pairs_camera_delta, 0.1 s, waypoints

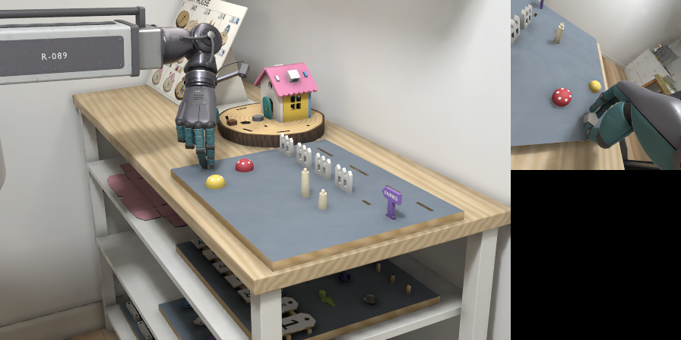R -94 -27 1374, 3 92 38, -6 38 -92, 23, tips 15 28 122, 24 68 123, 7 64 123, -8 31 79, -18 32 71. Base. Camera 505, -3 -93 -36

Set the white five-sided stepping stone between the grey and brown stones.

position x=+0 y=+0 z=+0 rotation rx=+0.1 ry=+0.2 rz=+0.1 grip=-8 thumb thumb_x=+0 thumb_y=+4 thumb_z=+0 index index_x=+0 index_y=-4 index_z=+0 middle middle_x=+0 middle_y=-5 middle_z=+0 ring ring_x=-1 ring_y=+0 ring_z=+0 little little_x=+0 little_y=+0 little_z=+0 | base forward=+0 left=+0 turn_left=+0.0
